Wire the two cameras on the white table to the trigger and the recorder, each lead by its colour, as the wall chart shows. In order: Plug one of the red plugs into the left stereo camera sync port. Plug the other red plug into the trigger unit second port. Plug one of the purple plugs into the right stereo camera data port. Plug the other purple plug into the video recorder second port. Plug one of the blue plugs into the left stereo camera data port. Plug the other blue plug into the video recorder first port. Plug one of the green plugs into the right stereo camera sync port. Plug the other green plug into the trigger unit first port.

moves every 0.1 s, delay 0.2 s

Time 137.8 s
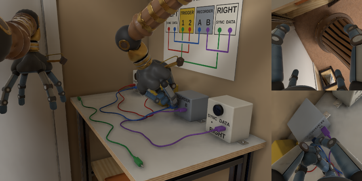C515 R530570454552582525426557465000t500519648i510494678m500475609r489495678e550449376 L410568449506599484577486438195t500610679i610500679m500390679r390500679e427507359

Rt500504498
Rt500504498r494500501
Ri506503500r494502500
Rt500505493i505504500r495504500
Rt500504494i503504500r497504500
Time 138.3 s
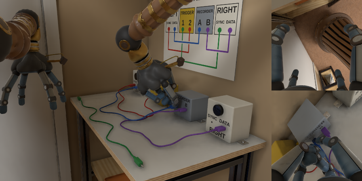C515 R530570454552582525426557465000t500518650i516494679m500476609r484495679e550449376 L410568449506599484577486438195t500610679i610500679m500390679r390500679e427507359

Rt500504494
Rt500504494i501502500
Rt500504495r500501500
hold
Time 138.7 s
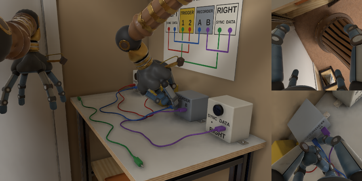C515 R530570454552582525426557465000t500519648i520499679m500476609r481499679e550449376 L410568449506599484577486438195t500610679i610500679m500390679r390500679e427507359

Rt500504496
Rt500504496
Rt500504497
R498499499t500504497
R497500498500499500500t500504497
R495501497
R494502497500499500500t500505493
R495503498500499500500t500504494
R496504498500499500500t500504493
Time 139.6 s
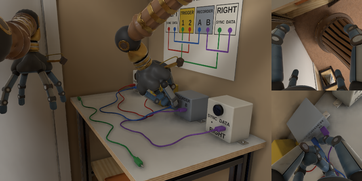C515 R529570453551582525426557464000t500518650i520500679m500476609r481500679e550450376 L410568449506599484577486438195t500610679i610500679m500390679r390500679e427507359

R497503499
R498502500t500504495
Rt500504496
hold
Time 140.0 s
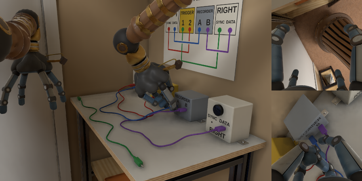C515 R528572453551582526427557463000t500519647i520500679m500476609r481500679e550451376 L410568449506599484577486438195t500610679i610500679m500390679r390500679e427507359

Rt500504497
Rt500504497
Rt500504497i494500499r506500499
Rt500504497
Ri494500499r506500499
Rt500505493i494500499r506500499
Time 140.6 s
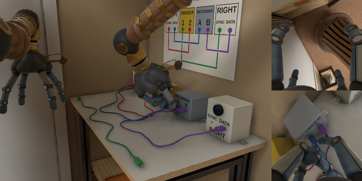C515 R528572453551582526427557463000t500518650i516500678m500476609r484500678e550451376 L410568449506599484577486438195t500610679i610500679m500390679r390500679e427507359

Rt500504494i494500499r506500499
Rt500504494i494500499r506500499
Rt500504495i494500499r506500499
Ri494500499r507499498
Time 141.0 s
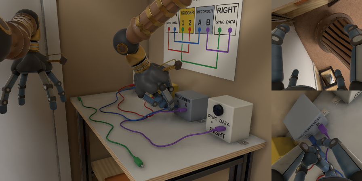C515 R527572453551582526427557463000t500519648i512500678m500476609r489500679e549451376 L410568449506599484577486438195t500610679i610500679m500390679r390500679e427507359

Ri492499497r510499495
Rt500504496i488499494r513498492
Ri487498492
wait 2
R500499500
R501498500
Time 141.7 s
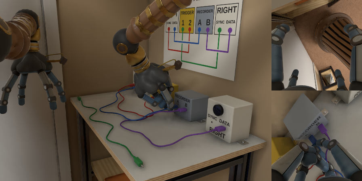C515 R527572453551582526427557463000t500519649i510500679m500476609r490500679e550451376 L410568449506599484577486438195t500610679i610500679m500390679r390500679e427507359

R502498501
R503498501t500505494i493499496r508499495
R504498502i492498495r510498494
R506498502i490497494r512496493
R507498503t500504495i488494492r513494492
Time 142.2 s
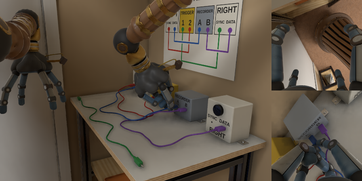C515 R528572453551582526427557463000t500519648i510502679m500476609r489502679e550451376 L410568449506599484577486438195t500610679i610500679m500390679r390500679e427507359

R507499503t500504496i487492492r513491492
R507499503i487491492
R507499502
hold
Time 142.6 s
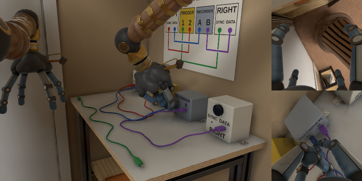C515 R529572453550583526426557463000t500519648i511501679m500476609r490501679e550450376 L410568449506599484577486438195t500610679i610500679m500390679r390500679e427507359

hold
R505499501
R504499501
R503499500
R501499499
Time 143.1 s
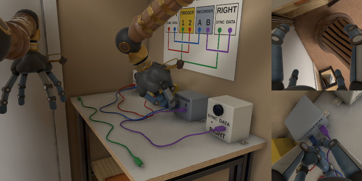C515 R529572453550583526426556463000t500519649i510501679m500476609r489501679e550450376 L410568449506599484577486438195t500610679i610500679m500390679r390500679e427507359

R499499499
R498499498
hold
R499499498
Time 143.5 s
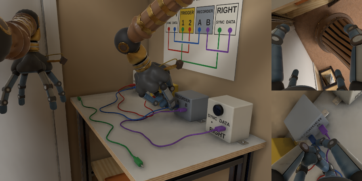C515 R528572453550582526426557463000t500519649i510497678m500476609r489497679e550451376 L410568449506599484577486438195t500610679i610500679m500390679r390500679e427507359

R499498499i491507495r510506494
Rt500504496i488509492r513509492
R499499499i487509492r513509492
Rt500504497i487508492r513508492
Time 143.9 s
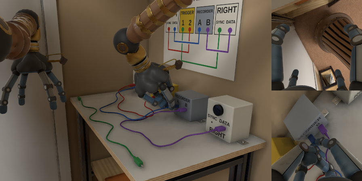C515 R528572453551582526427557463000t500519649i510498678m500476609r489498679e550451376 L410568449506599484577486438195t500610679i610500679m500390679r390500679e427507359

Rt500504497i501506498r499506498
Ri506503501r494504501
Rt500505494i506500501r494501501
Rt500504494i506496501r494496501
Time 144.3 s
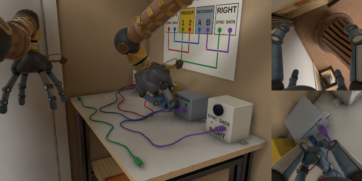C515 R528572453551582526427557463000t500518651i509505677m500476609r488506678e550451376 L410568449506599484577486438195t500610679i610500679m500390679r390500679e427507359

Rt500504494i506495501r494495501
Rt500504494i506496501r497495500
hold
hold
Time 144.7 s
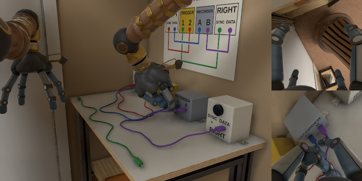C515 R528572452551582526427557463000t500519648i517502678m500476609r481502679e550451376 L410568449506599484577486438195t500610679i610500679m500390679r390500679e427507359

Rt500504496
Rt500504497
hold
Rt500504497
Rt500504497
Rt500504496
R498497499t500505493
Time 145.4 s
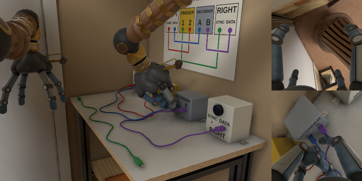C515 R528572453551582526427557463000t500518650i520501679m500476609r480500679e550451376 L410568449506599484577486438195t500610679i610500679m500390679r390500679e427507359

R497494499t500504494
R496489497500501500500t500504494
R495486495500503500500t500504494
R492485490500506500500t500504495
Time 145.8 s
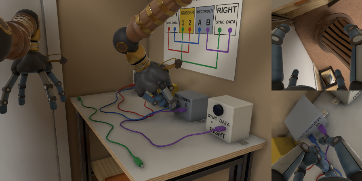C515 R527571452551582526427557463000t500519649i520501679m500476609r480500679e550450376 L410568449506599484577486438195t500610679i610500679m500390679r390500679e427507359

R489485485500510500500
R488487482500513499500t500504496e498502503
R488491479499516499500t500504497
R487494478499518500500
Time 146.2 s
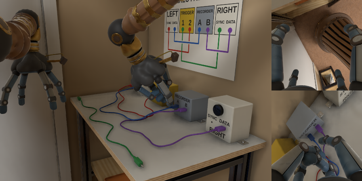C515 R524564447553582520423557472000t500519648i520501679m500476609r480500679e551449375 L410568449506599484577486438195t500610679i610500679m500390679r390500679e427507359

R486495477499518500500t500504497
R486496476499518499500t500504497
R487496477500518499500t500504496
R487497477500517499500t500505493
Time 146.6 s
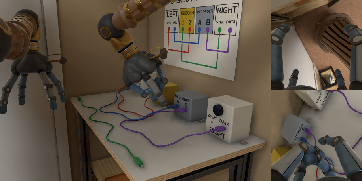C515 R519561437556582506418557492000t500518650i520501679m500476609r480500679e549455374 L410568449506599484577486438195t500610679i610500679m500390679r390500679e427507359

R487498477499517500500t500504494
R488498477499518500500t500504494e496516496
R488499477499518499500e496509500
R487500477499517499500t500504495e497501505
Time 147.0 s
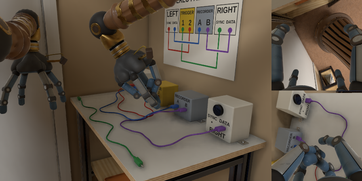C515 R514560426556583491419556514000t500519649i520501679m500476609r480500679e548463372 L410568449506599484577486438195t500610679i610500679m500390679r390500679e427508359

R487500477499517500500e498497506
R487501477499518500500t500504496e499496505
R488501477499518500500e500495504
R488502477499518500500t500504497e501495503
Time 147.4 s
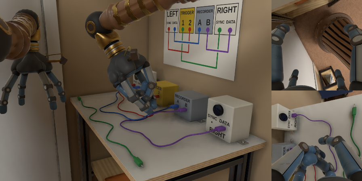C515 R508560415552582476426557535000t500519648i520501679m500476609r480500679e547462373 L410568449506599484577486438195t500610679i610500679m500390679r390500679e427507359

R488503477500517500500t500504497e501494502
R487504476500517500500t500504497e502494500
R487505476499518501500e503501494
R488507477499518501500t500505493
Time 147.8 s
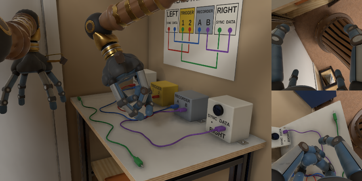C515 R503561404545582464437557553000t500518650i520501679m500476609r480500679e548460374 L410568449506599484577486438195t500610679i610500679m500390679r390500679e427507359

R489509477500518500500t500504494
R489509478500516500500t500504494
R490509481499513501500t500504494
R493507486499510501500t500504495
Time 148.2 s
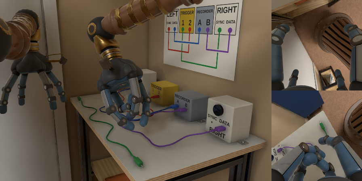C515 R498565394533582453454557568000t500519648i520501679m500476609r480500679e549466367 L410568449506599484577486438195t500610679i610500679m500390679r390500679e427507359

R495505491500507500500
R497502496t500504496
R498500499500501500500t500504497
hold
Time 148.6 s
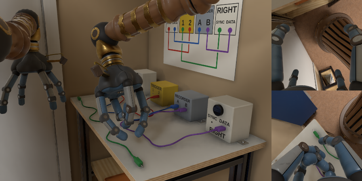C515 R496568389526582449462557573000t500519648i520501679m500476609r480500679e549469363 L410568449506599484577486438195t500610679i610500679m500390679r390500679e427507359

Rt500504497
R499500500t500504497
R500502498t500504496
R501504495t500505493
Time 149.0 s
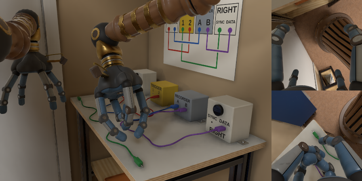C515 R495568388526582449463557573000t500518650i520501679m500476609r480500679e549470362 L410568449506599484577486438195t500610679i610500679m500390679r390500679e427507359

R503507490t500504494
R505511486t500504494
R506514485
R506516485t500504495
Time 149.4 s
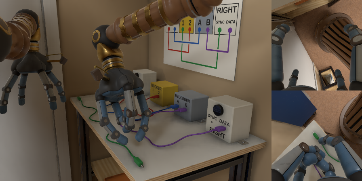C515 R497571385526582449463557573000t500519649i520501679m500476609r480500679e550471359 L410568449506599484577486438195t500610679i610500679m500390679r390500679e427507359

R504514489
R503511494t500504496
R501507497
R500505499t500504497
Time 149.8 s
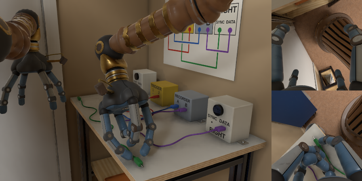C515 R499577380526582449463557573000t500519648i520501679m500476609r480500679e551473355 L410568449506599484577486438195t500610679i610500679m500390679r390500679e427507359

R499502500t500504497
Rt500504497
Rr498502500
Rt500505494i500501501
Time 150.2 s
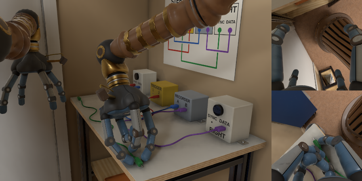C515 R500579379526582449463557573000t500518650i520500679m500476609r481499679e550473355 L410568449506599484577486438195t500610679i610500679m500390679r390500679e427507359

Rt500504494i494501500r506502500
Rt500504494i487501493r513501493
Rt500504494i489501493
Ri492500494
hold
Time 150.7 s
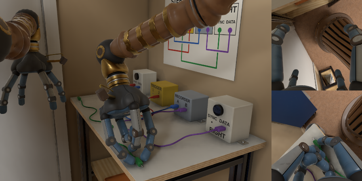C515 R500579379526582449463557573000t500519648i514500677m500476609r486500677e550473355 L410568449506599484577486438195t500610679i610500679m500390679r390500679e427507359

Rt500504496r506500496
Rt500504497
Rr506500497
Rt500504497
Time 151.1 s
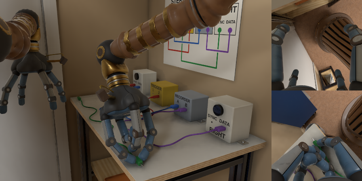C515 R500579379526582449463557573000t500519649i514500676m500475609r486500675e550473355 L410568449506599485577486438195t500610679i610500679m500390679r390500679e427507359

hold
hold
hold
R499496500
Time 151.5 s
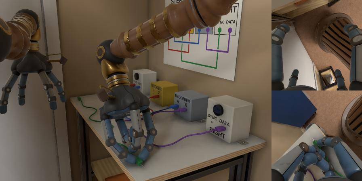C515 R500579379526582449463557573000t500518650i514500676m500476609r486500676e550473355 L410568449506599484577486438195t500610679i610500679m500390679r390500679e427507359

R499493500e502494503
R500488500500499500500
R501483501500497500500
R503479503500494500500
R506477506499491500500
